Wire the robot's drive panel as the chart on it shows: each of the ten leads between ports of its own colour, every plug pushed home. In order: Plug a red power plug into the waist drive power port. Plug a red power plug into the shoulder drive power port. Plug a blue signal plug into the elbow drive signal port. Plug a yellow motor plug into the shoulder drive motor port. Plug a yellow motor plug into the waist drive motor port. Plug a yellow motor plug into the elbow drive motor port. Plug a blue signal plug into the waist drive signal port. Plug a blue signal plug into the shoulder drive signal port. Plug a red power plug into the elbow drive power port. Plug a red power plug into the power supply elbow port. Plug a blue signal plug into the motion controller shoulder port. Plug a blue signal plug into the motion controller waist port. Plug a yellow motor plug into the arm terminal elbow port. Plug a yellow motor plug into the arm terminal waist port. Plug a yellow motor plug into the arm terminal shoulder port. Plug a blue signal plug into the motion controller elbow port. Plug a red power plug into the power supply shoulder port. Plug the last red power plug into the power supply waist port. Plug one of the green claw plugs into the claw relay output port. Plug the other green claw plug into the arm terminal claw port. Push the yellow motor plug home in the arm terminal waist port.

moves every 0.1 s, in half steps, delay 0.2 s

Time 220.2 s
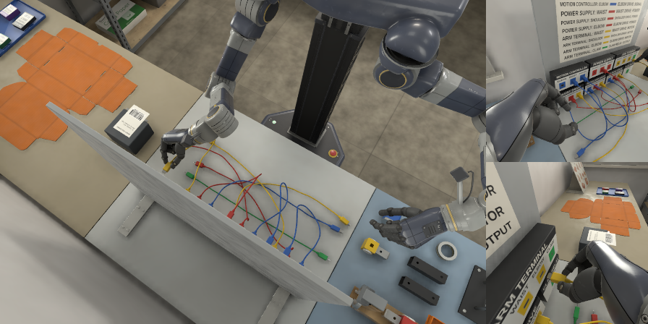C567 R436718341467580451417499555003t515533625i516559626m507545563r490542556l478542551e472724414 L578696295449579535573517566012t515472624i516434626m507456574r490460566l479461560e660682359

hold
R500498502
hold
hold
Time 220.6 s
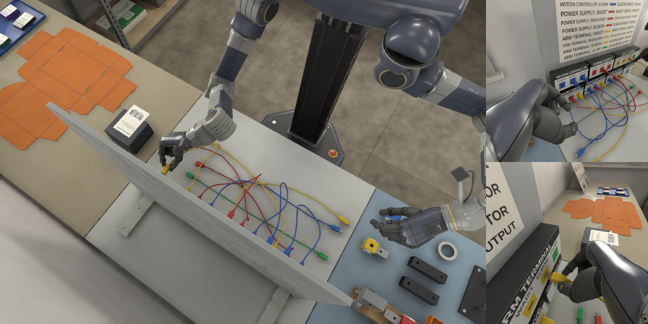C567 R436718341466580450417499555003t515533625i516559626m507545563r490542556l478542551e472724414 L578696296449579535573518566012t515472624i516434626m507456574r490460566l479461560e660682359

hold
hold
R498500502
R496500501500498498500
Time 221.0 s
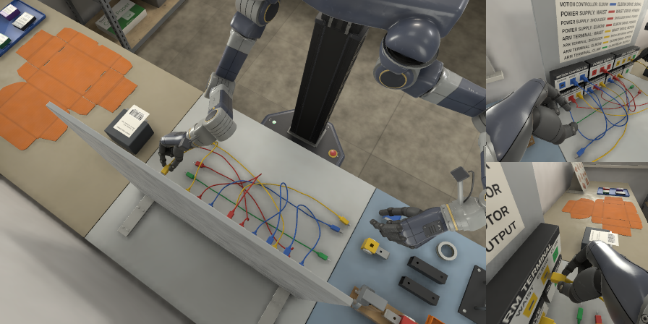C567 R436718341466580450417499555003t515533625i516559626m507545563r490542556l478542551e472724414 L578696295449579535573517566012t515472624i516434626m507456574r490460566l479461560e660682359

R494498501498498498500
R496498501498498498500
R496500499
R495500497
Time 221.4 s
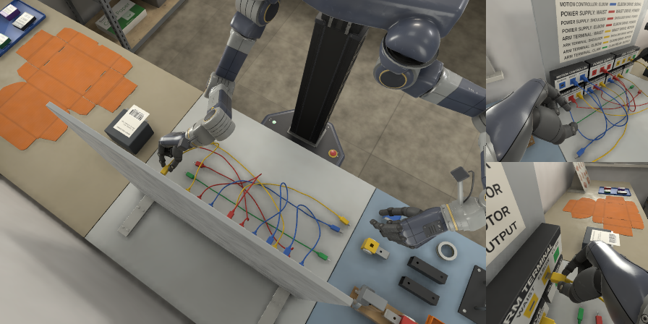C567 R435718340468580449416500554003t515533625i516559626m507545563r490542556l478542551e472724414 L578696295449579535573517566012t515472624i516434626m507456574r490460566l479461560e660682359

R497498496
R497498494
hold
hold
